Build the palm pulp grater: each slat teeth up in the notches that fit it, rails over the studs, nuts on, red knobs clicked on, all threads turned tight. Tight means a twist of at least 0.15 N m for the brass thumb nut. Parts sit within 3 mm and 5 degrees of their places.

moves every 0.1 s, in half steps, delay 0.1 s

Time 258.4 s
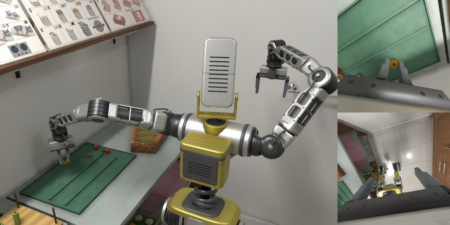C525 R618634587500600500590500456110e642594520 L378711569500600500407499463023e433627533

L577500574500566500500
L578500572500568500500
L577500574501568498500
L573500572501568498500
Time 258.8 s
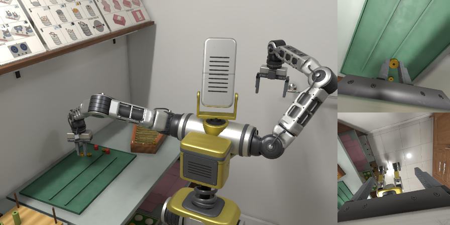C525 R618634587500600500590500456110e642594520 L397711587500600500402500520023e434623535

L574500570500568500500e493498531
L578500572500568500500e492500537
L578500572500568500500
L577500574500566500500
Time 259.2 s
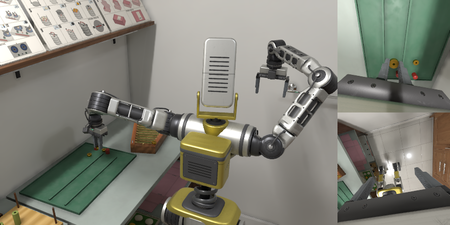C525 R618634587500600500590500456110e642594520 L412711601500600500421500561023e433623541

L577500574501564498500
L579500575501560498500
L580500573500556500500
L576500571500550500500
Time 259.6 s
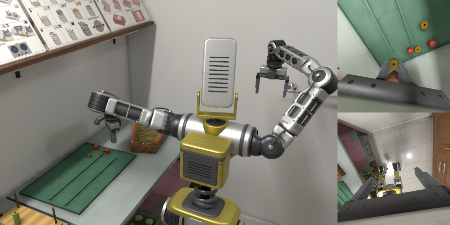C525 R618634587500600500590500456110e642594520 L429711618500600500459500591023e430627552

L571500568500542500500
L562500560500530500500
L548502548500516500500
L532504528501506498500
